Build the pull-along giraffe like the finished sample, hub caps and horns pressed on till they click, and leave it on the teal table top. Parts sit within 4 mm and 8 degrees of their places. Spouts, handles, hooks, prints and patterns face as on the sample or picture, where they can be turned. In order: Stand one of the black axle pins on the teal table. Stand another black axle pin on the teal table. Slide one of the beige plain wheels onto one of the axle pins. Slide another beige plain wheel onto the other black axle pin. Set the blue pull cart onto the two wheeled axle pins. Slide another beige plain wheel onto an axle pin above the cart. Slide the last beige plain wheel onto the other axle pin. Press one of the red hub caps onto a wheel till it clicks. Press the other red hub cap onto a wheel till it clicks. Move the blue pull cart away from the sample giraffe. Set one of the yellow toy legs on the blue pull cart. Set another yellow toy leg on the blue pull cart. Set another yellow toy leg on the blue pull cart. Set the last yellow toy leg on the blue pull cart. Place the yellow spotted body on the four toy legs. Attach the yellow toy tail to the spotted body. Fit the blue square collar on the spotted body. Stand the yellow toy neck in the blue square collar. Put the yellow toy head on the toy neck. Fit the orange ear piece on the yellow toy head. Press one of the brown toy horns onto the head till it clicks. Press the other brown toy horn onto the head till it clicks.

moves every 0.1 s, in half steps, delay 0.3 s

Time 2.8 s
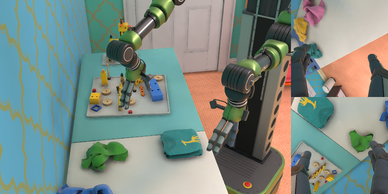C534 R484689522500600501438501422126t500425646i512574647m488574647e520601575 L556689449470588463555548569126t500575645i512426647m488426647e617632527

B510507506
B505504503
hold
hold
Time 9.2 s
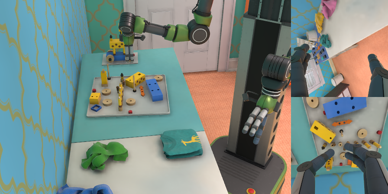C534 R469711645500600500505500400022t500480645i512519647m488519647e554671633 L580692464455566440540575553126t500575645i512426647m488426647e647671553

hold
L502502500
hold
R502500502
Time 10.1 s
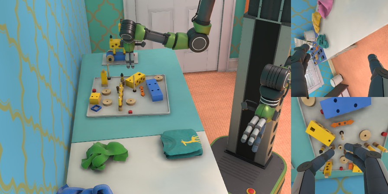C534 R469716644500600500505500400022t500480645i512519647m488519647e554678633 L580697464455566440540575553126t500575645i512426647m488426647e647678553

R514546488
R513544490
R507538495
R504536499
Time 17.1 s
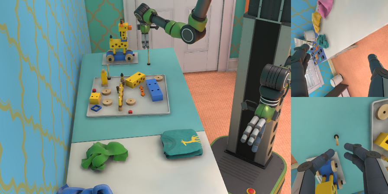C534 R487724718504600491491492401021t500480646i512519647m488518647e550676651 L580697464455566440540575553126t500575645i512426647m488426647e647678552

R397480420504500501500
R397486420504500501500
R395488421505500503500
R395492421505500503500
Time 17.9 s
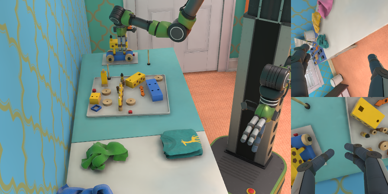C534 R449718690501600498491498400022t500480646i512519647m488519646e530670648 L580697464455566440540575553126t500575645i512426647m488426647e647678553

R431518446
R456524464
R479526481
R495520493
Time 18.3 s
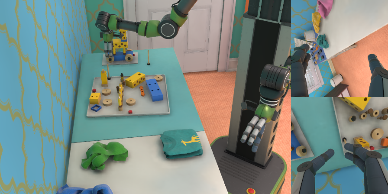C534 R435720680500600499491500400022t500480646i512519647m488519646e518664645 L580697464455566440540575553126t500575645i512426647m488426647e647678553

hold
hold
R502500502
hold
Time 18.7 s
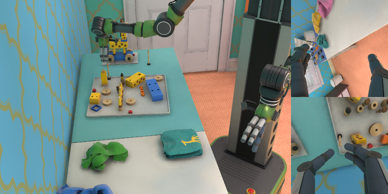C534 R432724677500600499491499400022t500480646i512519647m488519646e516662644 L580697464455566440540575553126t500575645i512426647m488426647e647678553

hold
R502508500502502500500
R504522499
R504534499
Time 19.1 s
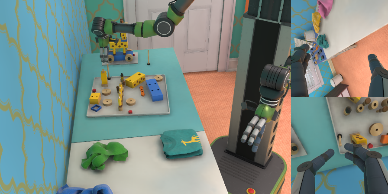C534 R432724677500600499491499400022t500480646i512519647m488519646e516662644 L580697464455566440540575553126t500575645i512426647m488426647e647678553

R504538499t500505500i500496500m500496500
R502532500i500495500
R502522500t500505500i500495500m500496500
Rt500506500i500495500m500495500
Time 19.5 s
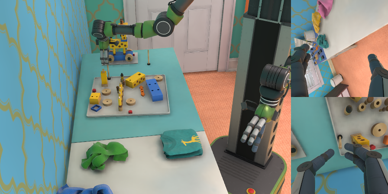C534 R432731677500600500490500400018t500482646i512518647m488517646e515661644 L580697464455566440540575553126t500575645i512426647m488426647e647678553

Rt500505500i500495500
Rt500506500i500495500m500495500
Rt500506500i500495500m500495500
Rt500506500i500495500m500495500
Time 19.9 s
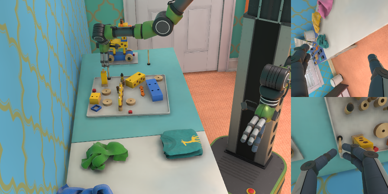C534 R432733677500600500490500400007t500488646i512512647m488513646e514661644 L580697464455566440540575553126t500575645i512426647m488426647e647678553

Rt500500499i500499500m500495500
Rt500503499i500497499m500499500
Rt500505498i500495498m500499499
Ri500496498
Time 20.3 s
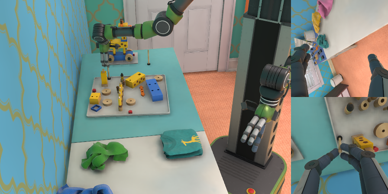C534 R432733677500600500490500400000t500491646i512510648m488506647e514661644 L580697464455566440540575553126t500575645i512426647m488426647e647678553

Ri500495498
R504488501
R509476505
R525470517
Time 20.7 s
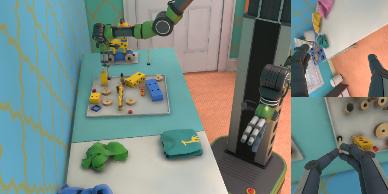C534 R432733677500600500490500400000t500493646i512511647m488506646e514661644 L580697464455566440540575553126t500575645i512426647m488426647e647678553

R545470530
R569476544
R587482558
R599488566
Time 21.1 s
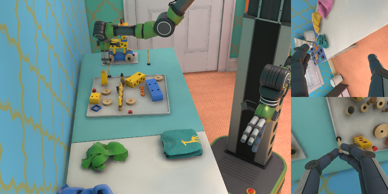C534 R435729679500600500490500400000t500493646i512511647m488506646e518664645 L580697464455566440540575553126t500575645i512426647m488426647e647678553

R603494568
R603500566
R596506562
R581512553
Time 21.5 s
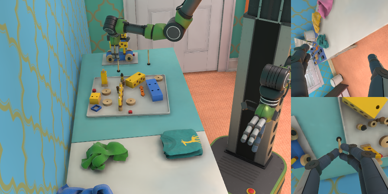C534 R451726690500600500490500400000t500493646i512511647m488506646e532671646 L580697464455566440540575553126t500575645i512426647m488426647e647678553

R562516539
R540518524
R520518513
R509516505
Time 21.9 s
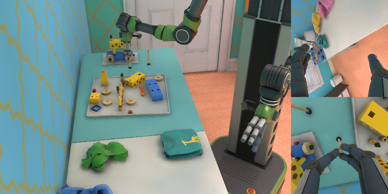C534 R466728700500600500490500401000t500493646i512511647m488506646e543675647 L580697464455566440540575553126t500575645i512426647m488426647e647678553

R502512502
R502506502
hold
hold
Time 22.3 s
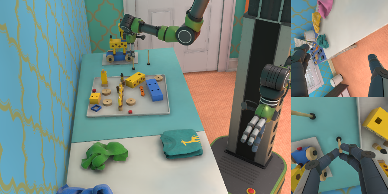C534 R468732701500600500490500400000t500493646i512511647m488506646e544675647 L580697464455566440540575553126t500575645i512426647m488426647e647678553

hold
R502504500493500497500
R500508502489498496500
R500508502489500496500
R500508502
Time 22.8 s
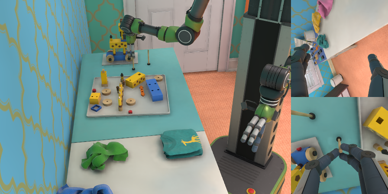C534 R468732701501600499490499400000t500493646i512511647m488506646e544675647 L580697464455566440540575553126t500575645i512426647m488426647e647678553

R502506500
R502504500
R502502500
hold
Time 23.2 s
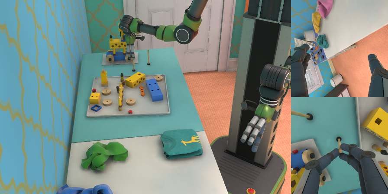C534 R468734701503600495490495401000t500493646i512511647m488506646e542674648 L580697464455566440540575553126t500575645i512426647m488426647e647678553

hold
Rt500502499i500496498
R502498502t500501500i500498500
Rt500499500i500501500m500501500
R504496499t500498500i500502500m500503500
R504486499t500496500i500503500m500504500
R504472499t500495500i500504500m500505500
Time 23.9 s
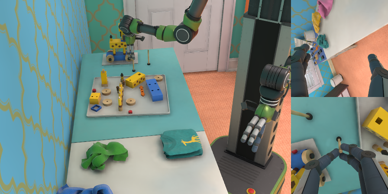C534 R468734701503600495490495401000t500493646i512511648m488506646e542674648 L580697464455566440540575553126t500575645i512426647m488426647e647678553

R502462500t500489500i500509500m500511501
R501460494t500496500i500501499m500504501
R502464473t500490500i500507499m500510501
R503472449t500485499i500513499m500516500
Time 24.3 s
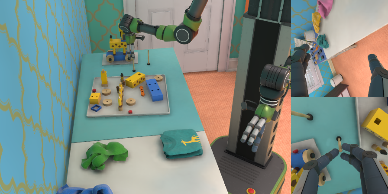C534 R468731701503600495490495401007t500488646i512515648m488510646e542674648 L580697464455566440540575553126t500575645i512426647m488426647e647678553

R504482419502498500500t500478500i500520500m500522500
R504488394i500516500
R506494378502500502500t500491500
R505498372
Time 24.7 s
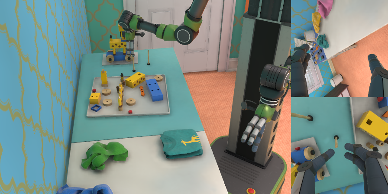C534 R468726696502600495490495401034t500474646i512525647m488525647e544676645 L580697464455566440540575553126t500575645i512426647m488426647e647678553

R505504370500500502500
R505506370
R505512370500498502500
R505512370502500502500
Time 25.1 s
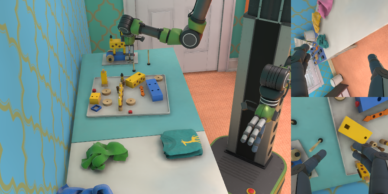C534 R468725675502600497490497401059t500461646i512538647m488537647e550678639 L580697464455566440540575553126t500575645i512426647m488426647e647678553

R505518370
R505522370
R503528372500500500500
R504532376500498502500
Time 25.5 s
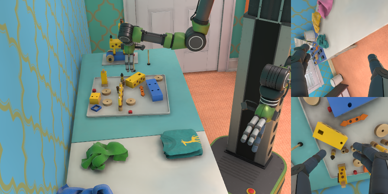C534 R469727652501600498491499400060t500461646i512538647m488538647e553678634 L580697464455566440540575553126t500575645i512426647m488426647e647678553

R503540386
R505546398500500502500
R504552420
R504554443500500500500
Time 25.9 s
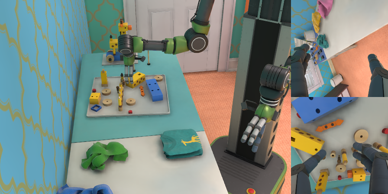C534 R469733629500600500491500400060t500461646i512538647m488538647e551678630 L580697464455566440540575553126t500575645i512426647m488426647e647678553

R503552467
R502546484
R501530494
hold
